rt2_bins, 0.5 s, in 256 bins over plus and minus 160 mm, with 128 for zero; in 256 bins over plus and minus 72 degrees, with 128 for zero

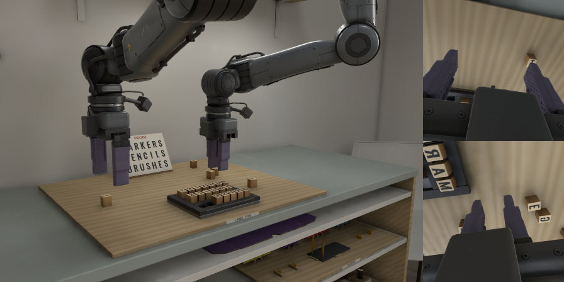R 278 -90 66, 0 0 -100, 100 6 0, 29. L 220 226 105, 0 0 -100, 100 0 0, 94. Base. Camera -478 503 296, 79 -59 -17, -60 -80 0

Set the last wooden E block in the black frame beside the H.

0 174 107 121 128 128 130 177 128 128 128 128 128 128 0 128 128 128
